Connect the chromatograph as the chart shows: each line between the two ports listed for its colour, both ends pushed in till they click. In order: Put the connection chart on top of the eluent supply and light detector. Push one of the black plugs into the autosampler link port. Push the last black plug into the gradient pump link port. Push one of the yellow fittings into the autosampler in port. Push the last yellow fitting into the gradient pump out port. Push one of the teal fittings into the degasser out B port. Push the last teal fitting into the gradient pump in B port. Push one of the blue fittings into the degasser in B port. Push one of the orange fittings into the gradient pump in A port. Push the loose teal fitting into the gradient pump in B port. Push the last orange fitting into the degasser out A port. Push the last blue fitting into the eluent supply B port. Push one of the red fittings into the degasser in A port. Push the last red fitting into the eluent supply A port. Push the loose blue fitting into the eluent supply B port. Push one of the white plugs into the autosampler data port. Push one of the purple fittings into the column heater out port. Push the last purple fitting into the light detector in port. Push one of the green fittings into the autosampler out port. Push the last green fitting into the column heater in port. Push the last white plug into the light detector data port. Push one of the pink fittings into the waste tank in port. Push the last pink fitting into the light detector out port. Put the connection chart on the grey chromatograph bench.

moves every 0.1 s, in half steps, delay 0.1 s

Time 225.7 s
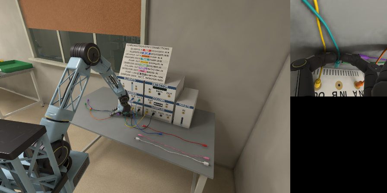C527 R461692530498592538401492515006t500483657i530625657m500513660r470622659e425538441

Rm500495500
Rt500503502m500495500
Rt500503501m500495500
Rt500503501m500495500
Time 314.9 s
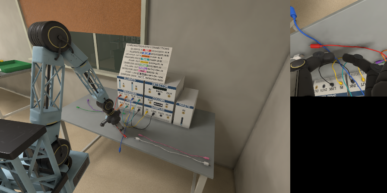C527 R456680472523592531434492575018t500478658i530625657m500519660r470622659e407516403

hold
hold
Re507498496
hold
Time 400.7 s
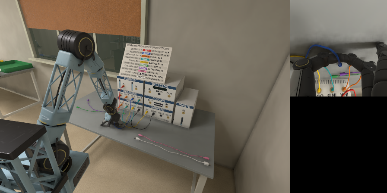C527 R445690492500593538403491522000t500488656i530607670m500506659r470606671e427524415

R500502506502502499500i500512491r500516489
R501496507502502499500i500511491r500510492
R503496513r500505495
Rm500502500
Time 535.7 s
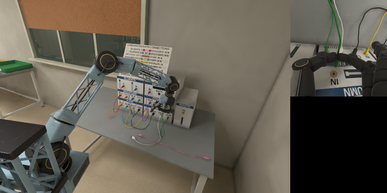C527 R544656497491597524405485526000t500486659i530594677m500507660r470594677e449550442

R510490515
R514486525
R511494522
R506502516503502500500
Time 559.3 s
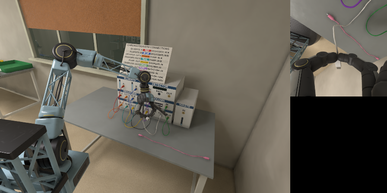C527 R510641455515596478593495538000t500486658i530626656m500507661r470626656e391542451

R510476515501428502500
R512476514501428502500
R513476515500430500500
R512476516500430500500
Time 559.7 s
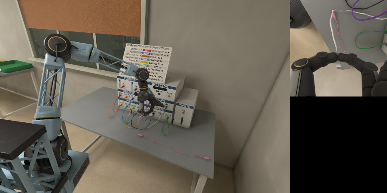C527 R513636459523597488561496579000t500486658i530626656m500507661r470626656e393530436

R511476519500428500500e523456424
R511476519500428503500e530462428
R511480522500428503500e536468431
R514480522501428502500e538472437
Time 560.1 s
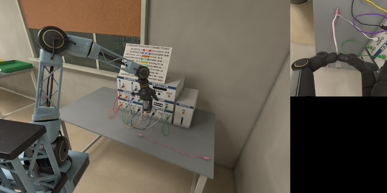C527 R515632463525597500511497599000t500486658i530626656m500507661r470626656e399522421

R513480524500428500500
R512482526500428500500
R514486528498428501500
R516486531500428503500
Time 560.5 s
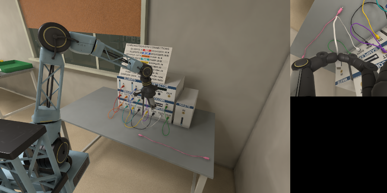C527 R518628469521597512459498591000t500486658i530626656m500507661r470626656e407519412

R516490536501428502500e540504500
R517492538501428502500e538510510
R516496542500428500500
R519500549500432500500
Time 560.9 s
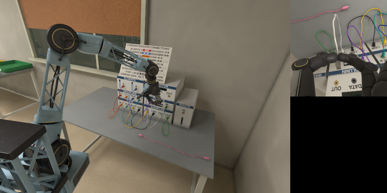C527 R521626477512597520418498557000t500486658i530626656m500507661r470626656e416521413

R525506565500446500500
R529512581500462500500
R527516585500480500500
R525516577e529538557
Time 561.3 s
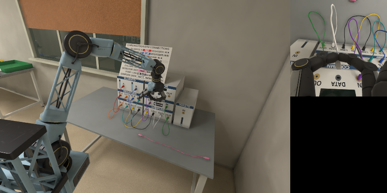C527 R526628493505598521405499530000t500486658i530626656m500507661r470626656e426528424

R520512559e520532547
R514510543e514522531
R508504522e508510515
hold
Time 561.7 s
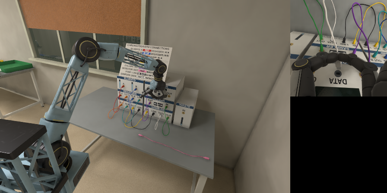C527 R530630503505598521405499530000t500486658i530626656m500507661r470626656e430533431

hold
hold
hold
R500500503
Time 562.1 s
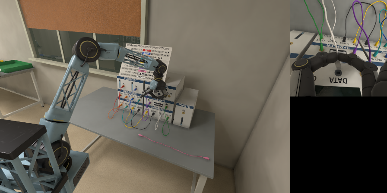C527 R529630503506597522405499530000t500486658i530626656m500507661r470626656e429533431

R503496513
R508496525
R508500525
R506502519
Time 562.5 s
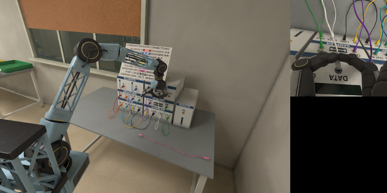C527 R531630507505597522405499530000t500486658i530626656m500507661r470626656e431535434

R503502513
R505502512
R499500508
R494494508503498500500
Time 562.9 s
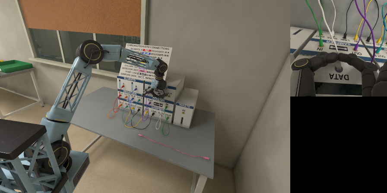C527 R532630508505598522405499531000t500486658i530626656m500507661r470626656e432536435

R492492509
R491494511
R491496511
R492496509500500500500
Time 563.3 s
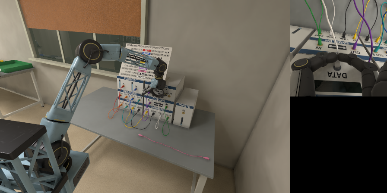C527 R530629510505597523405498530000t500485659i530626656m500507661r470626656e431535434

hold
hold
hold
hold
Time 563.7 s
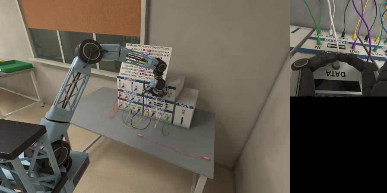C527 R530629510505597523405498530000t500485659i530626656m500506661r470626656e431535434

hold
hold
R498500507
R499500511
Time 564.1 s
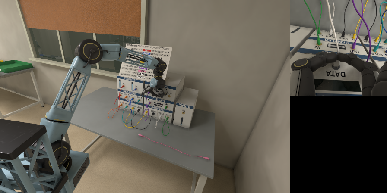C527 R530629510505597523405498530000t500485659i530626656m500506661r470626656e431536435

R502500514
R503500516
R502500517
R503500519
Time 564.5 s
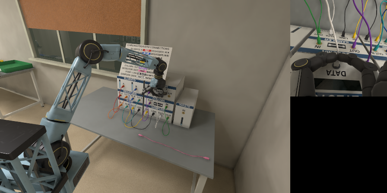C527 R530628511505597522405498530000t500485659i530626656m500506661r470626656e432536435

R504502520
R505500517
R503502519
hold
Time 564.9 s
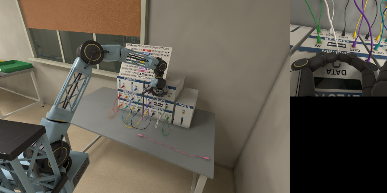C527 R531628512505597522405498531000t500485658i530626656m500507660r470626656e432537436

hold
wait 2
R501500510
R500500503
R498500501
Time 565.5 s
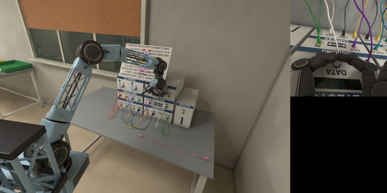C527 R530628512505597523405498531000t500485658i530626656m500507661r470626656e432536435

R500500503
hold
R501500502
Rt500492502m500509506
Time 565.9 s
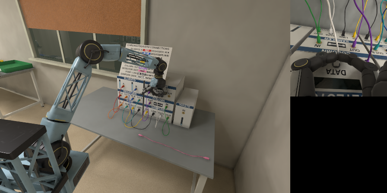C527 R530628512505597523405498530000t500485659i530626656m500507661r470626656e432536435

Rt500486502m500511504
R500502503t500479508m500513506
Rt500477509m500513505
Rt500493506m500514505
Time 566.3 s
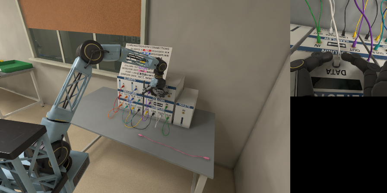C527 R530629512505597523405498530030t500467665i530626656m500520667r470626656e432536435

R500498500t500502503m500510504
Rt500507501m500506503
Rt500506500m500503503
Rm500502503
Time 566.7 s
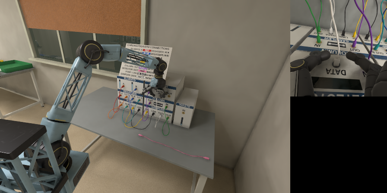C527 R530628512505597523405498530039t500468669i530626656m500531672r470626656e432536435

Rt500500502m500502503
Rt500497504m500503503
Rt500495505m500504503
Rt500494504m500504502
R499496498t500493503m500504502
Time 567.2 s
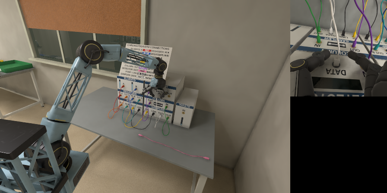C527 R530628512505597523405498530049t500464674i530626656m500536677r470626656e432536435

R499482496t500495502
R495466488e488490492
R489454467
R483450441
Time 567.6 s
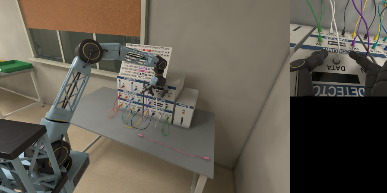C527 R529623509505597523405498530056t500460676i530626656m500538678r470626656e430534433

R486452411501506502500
R491462393503512503500
R506476394505518503500
R516486406507524505500e485474449
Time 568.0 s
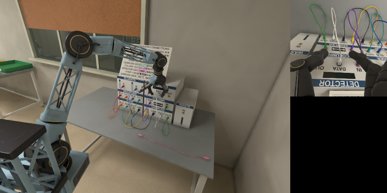C527 R528614488506597525407496537056t500459676i530626656m500538678r470626656e424524417

R519494425505524503500e491484468
R515498444504518502500
R509496468501510502500
hold
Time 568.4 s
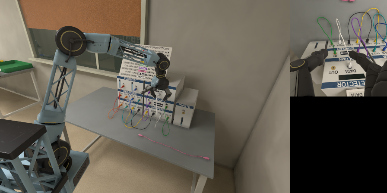C527 R531613476508596528413493549056t500459676i530626656m500538678r470626656e423521411

R501502502
hold
hold
hold
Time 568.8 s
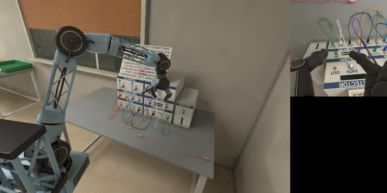C527 R531614476508596527413493549056t500459676i530626656m500538678r470626656e423521412

Rt500496500i500499501m500504500
Rt500494500m500506500r500499501
Rt500490500m500510500
Rt500488500m500512500
Rt500487500m500513500
Rt500487500m500512500
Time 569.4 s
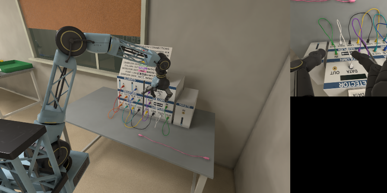C527 R531613476508596527413493549078t500449676i530625656m500550678r470625656e423521412

Rt500487500m500512500
Rt500488500m500512500
Rt500488500m500512500
Rt500488500m500511500
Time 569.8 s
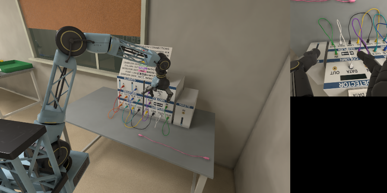C527 R531613476508596527413493549108t500434676i530625656m500565678r470625657e423521412

Rt500487500m500511500
Rm500511500e495504510
Rt500487500m500511500e489506521
Rm500509500e487508525
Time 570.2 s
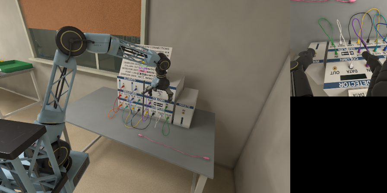C527 R531613476508596527413493549136t500421676i530625656m500580678r470625657e422522414

Rt500491501m500507500e486508526
Rt500496501m500506500e487510527
Rm500503500e487510530
Rt500496499m500501500e487512530
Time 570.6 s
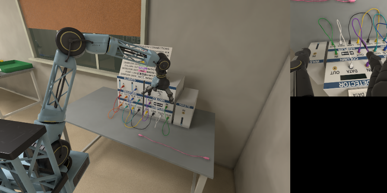C527 R531614476508596527413493549153t500411677i530625656m500590678r470625657e419524420

Re485512532
Rt500497499e486514533
R500498500e486516533
Re488518535
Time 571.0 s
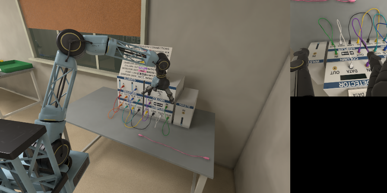C527 R531614476508596527413493549153t500407676i530625656m500590678r470625657e416527427

Re486518536
R502502499t500501500m500499500e489518536
R514506488500504500500t500505500m500496500e502510517
R532512472500510500500t500508500m500492500
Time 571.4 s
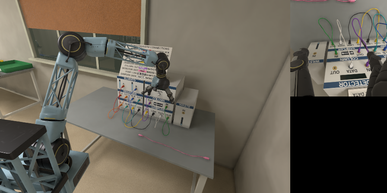C527 R532614476508596527413493549153t500408676i530625656m500589678r470625657e415530433

R551518452503518500500t500510500m500491500
R565526441503526500500t500510500m500490500
R575530431502534499500t500509500m500490500e544524520
R581532426502542499500t500508500m500490500e546532526
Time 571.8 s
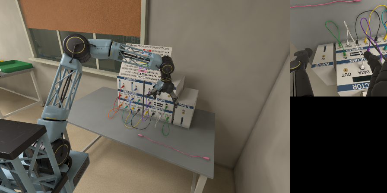C527 R543618465512596527422492562134t500420676i530625656m500577679r470625657e423533434

R584536426499548498500t500506499m500490499e551536527
R584538423500550497500t500506499m500489499e553538528
R583544428500552497500t500507500m500489500e555544532
R580552430500556497500t500508500m500489500e556550533
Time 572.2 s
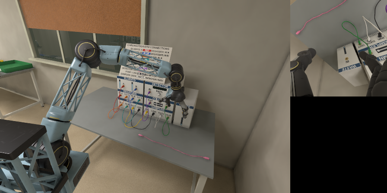C527 R561626449520595522448492585113t500428676i530625656m500564678r470625657e435542440

R581560434500556497500t500508500m500489500e559558534
R579566439502556496500t500509500m500489500e560564535
R575572443502554496500t500509500m500489497e562570534
R570578447500552497500t500509500m500489492e563574533
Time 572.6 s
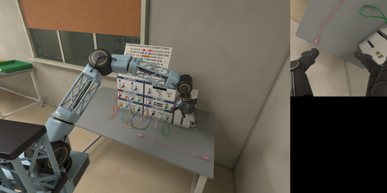C527 R579639436528595513486491599090t500437676i530625656m500550678r470625657e449555447

R568584451499548496500t500509500m500489487e565578528
R568586453499544496500t500509500m500490486e562580523
R561590457500538497500t500509498m500490490e563582517
R556592461500532497500t500510494m500490496
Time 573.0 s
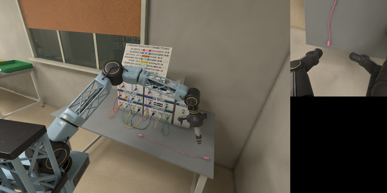C527 R593656425531595502520491597065t500447676i530625656m500535663r470625657e463572452

R546590470500522497500t500511489m500490499e549572507
R533582479t500511485m500490499e537578515
R522566489500502497500t500510487m500494499e525578523
R513550494t500509492m500495500e514566522
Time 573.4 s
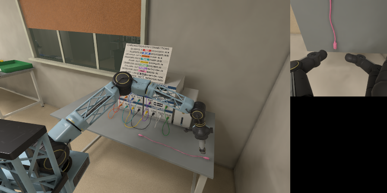C527 R602675419532595498533491594038t500462663i530625656m500523660r470625657e472589454

R506528498499500498500t500507497e508540515
R502510499t500506500e501516507
Rt500505501
Rt500507501
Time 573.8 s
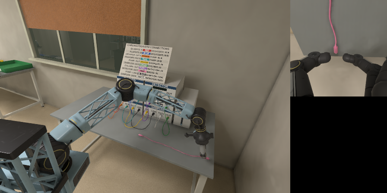C527 R604680418532595497533491594026t500470657i530625656m500520660r470625657e473594456

hold
Rt500505500
Rt500501499i500499501m500497499r500499501
Rm500499500e500512506
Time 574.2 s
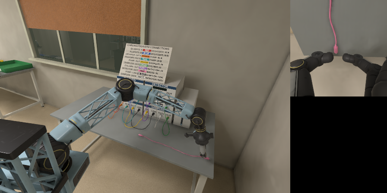C527 R604680418533595497533491594020t500476658i530625656m500519660r470625657e473594456

Rt500500499m500499499e499526511
Rt500502500m500501500e499532514
Re499532514
R500508497500498500500i500500499r500500499e505532509
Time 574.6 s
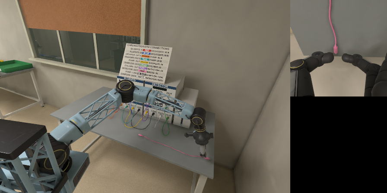C527 R604680418533595497533491594018t500477657i530624657m500518660r470624657e473600459

R503526495500496500500e511526501
R508542491500494500500i500501499r500501499e514530498
R508548491500494500500e517546501
R506548495501494502500e512556505
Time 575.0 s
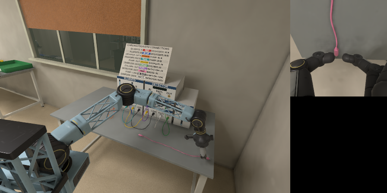C527 R605686417532595498530491595017t500478657i530625656m500519660r470625657e476607459

R503538497e510550505
R502524499e500530506
Re498514504
hold
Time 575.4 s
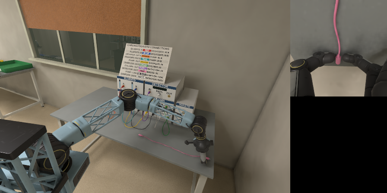C527 R605692416532595499529491595017t500479656i530625657m500519660r470625657e477615460

Rt500499502
hold
Rt500501502m500497501
Rt500504502m500496501
R498508504m500495500
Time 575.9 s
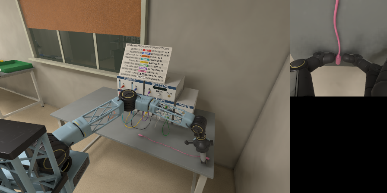C527 R605692416532595499529492595015t500480657i530625657m500518660r470625657e477615460

Rt500503501m500494499
Rt500502501m500495499
Rt500502501m500495500
R500506503t500499500i500499501m500497498
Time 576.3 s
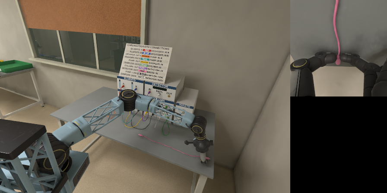C527 R605692416532595499529491595005t500483657i530625657m500512660r470625657e477615460

Rt500505497i500494505m500488492r500495505
Rt500511494i500493506m500480486r500493506
Rt500514493i500492506m500477485r500493506
Rt500514493i500492506r500492506
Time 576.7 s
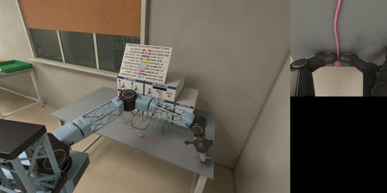C527 R605692417532595499529491595000t500484656i530619661m500507657r470620661e477615460

Rt500514493i500492506m500480488r500492506
R498502501i500492506r500492506
R500494500t500515492m500479487r500492505
R500488500i500492505r500492505
